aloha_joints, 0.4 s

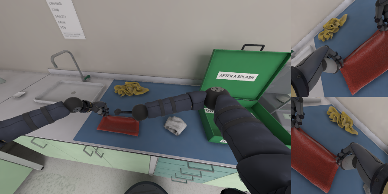R joints 81 19 -102 109 39 -80 105, 501 17 951, 0 10 -99, 100 -6 0, 0, tips 16 46 122, 21 53 125, 4 54 126, -13 48 121, -28 50 110. L joints 70 60 -86 105 65 -45 30, 549 218 951, -5 -10 -99, -92 40 0, 0, tips 16 -42 123, 21 -56 126, 4 -54 125, -12 -50 122, -27 -52 109. Torso joints 760. Base. Head -6 43. Camera 133 -8 1477, 73 -7 -68, -10 -100 0
[1.227, 1.043, -1.495, 1.837, 1.132, -0.777, 0.532, 0.00, 0.016, -0.042, 0.123, 0.021, -0.056, 0.126, 0.004, -0.054, 0.125, -0.012, -0.050, 0.122, -0.027, -0.052, 0.109, 1.417, 0.335, -1.777, 1.899, 0.684, -1.393, 1.825, 0.00, 0.016, 0.046, 0.122, 0.021, 0.053, 0.125, 0.004, 0.054, 0.126, -0.013, 0.048, 0.121, -0.028, 0.050, 0.110, 0.760, 0.000, 0.000, 0.000, -0.099, 0.750]

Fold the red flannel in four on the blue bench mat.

[1.212, 1.013, -1.498, 1.791, 1.123, -0.757, 0.522, 0.00, 0.016, -0.049, 0.121, 0.020, -0.049, 0.124, 0.004, -0.053, 0.124, -0.012, -0.050, 0.122, -0.027, -0.052, 0.109, 1.399, 0.337, -1.784, 1.862, 0.666, -1.362, 1.811, 0.00, 0.017, 0.054, 0.119, 0.020, 0.046, 0.122, 0.004, 0.049, 0.123, -0.013, 0.048, 0.121, -0.028, 0.050, 0.110, 0.760, 0.000, 0.000, 0.000, -0.099, 0.750]
